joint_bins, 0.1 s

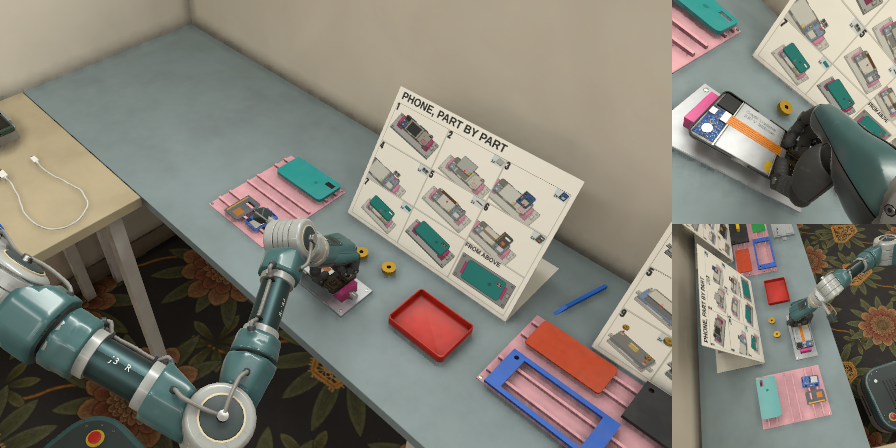R joints 30 63 -29 106 47 -68 35, 558 -334 852, 2 -1 -100, 100 -9 3, 6, tips 18 32 106, 18 62 107, 6 44 75, -10 40 66, -21 39 60. Torso joints 630. Base. Camera -52 -857 1798, 54 46 -71, 65 -76 0

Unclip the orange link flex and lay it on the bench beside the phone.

128 128 128 128 128 128 128 12 128 130 128 128 126 128 128 128 128 128 128 128 128 128 128 128 128 128 128
